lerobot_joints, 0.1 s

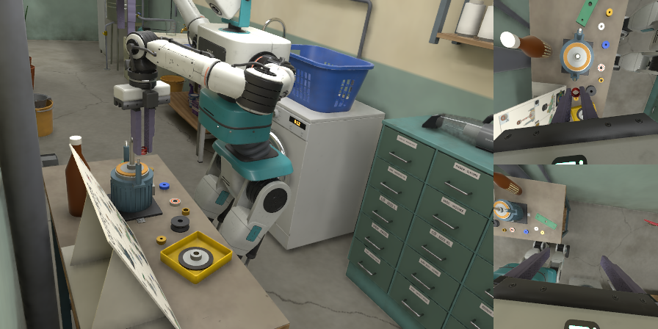R joints -17 131 54 102 136 -106 44, 340 -278 1206, 0 0 -100, 0 -100 0, 128. L joints 101 53 -88 109 100 -98 -18, 428 238 991, 0 0 -100, -96 -26 0, 20. Torso joints 343. Base. Camera 699 1192 1432, -47 -77 -43, -87 48 11
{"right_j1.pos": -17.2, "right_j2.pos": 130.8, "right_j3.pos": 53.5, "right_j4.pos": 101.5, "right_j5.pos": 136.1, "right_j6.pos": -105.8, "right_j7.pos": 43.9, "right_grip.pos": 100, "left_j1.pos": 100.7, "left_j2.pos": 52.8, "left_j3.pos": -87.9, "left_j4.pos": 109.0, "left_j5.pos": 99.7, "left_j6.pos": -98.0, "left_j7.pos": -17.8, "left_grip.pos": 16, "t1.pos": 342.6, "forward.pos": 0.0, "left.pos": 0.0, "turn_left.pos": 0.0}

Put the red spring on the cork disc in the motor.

{"right_j1.pos": -17.2, "right_j2.pos": 130.8, "right_j3.pos": 53.5, "right_j4.pos": 101.5, "right_j5.pos": 136.0, "right_j6.pos": -105.8, "right_j7.pos": 43.9, "right_grip.pos": 100, "left_j1.pos": 102.8, "left_j2.pos": 45.6, "left_j3.pos": -86.1, "left_j4.pos": 106.1, "left_j5.pos": 102.5, "left_j6.pos": -100.0, "left_j7.pos": -8.9, "left_grip.pos": 0, "t1.pos": 342.6, "forward.pos": 0.0, "left.pos": 0.0, "turn_left.pos": 0.0}
